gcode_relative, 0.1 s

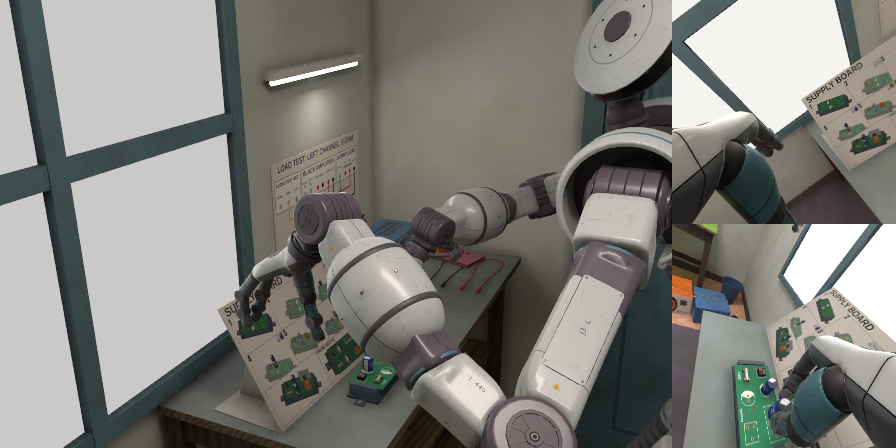R 582 50 135, 4 5 -100, 52 85 6, 8, tips 23 39 153, 24 77 155, 9 56 78. L 561 506 342, 0 0 -100, -100 0 0, 119, tips 21 14 152, 30 -130 154, 6 -130 154. Base. Camera -128 1399 905, 51 -80 -32, -85 -53 -3

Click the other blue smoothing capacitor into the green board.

T1 G91 G1 X-2.9 Y13.6 Z-12.4 A0.2 B-0.4 C0.8 S0.0
